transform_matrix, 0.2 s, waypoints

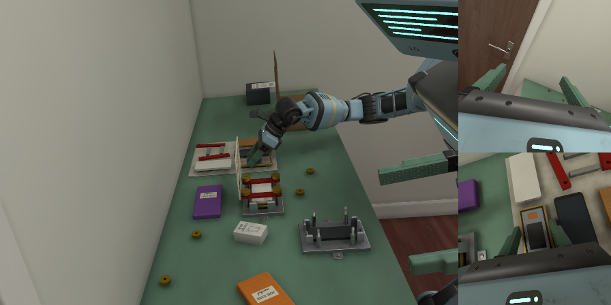R 622 -430 850, 64 0 -77, 0 -100 0, 57. L 430 491 1230, 98 -5 -18, 0 -96 27, 110. Base. Camera 571 881 1506, 8 -90 -43, -99 -4 -11
right matrix: 0.768 -0.002 0.641 0.622 -0.001 -1.000 -0.002 -0.430 0.641 0.001 -0.768 0.850; gripper: 0.057
left matrix: 0.188 -0.003 0.982 0.430 0.262 -0.963 -0.053 0.491 0.946 0.268 -0.180 1.230; gripper: 0.110
base: 0.000 0.000 0.000

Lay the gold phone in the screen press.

right matrix: 0.767 -0.003 0.642 0.622 -0.001 -1.000 -0.003 -0.430 0.642 0.002 -0.767 0.857; gripper: 0.054
left matrix: 0.188 -0.003 0.982 0.430 0.263 -0.963 -0.054 0.491 0.946 0.268 -0.180 1.230
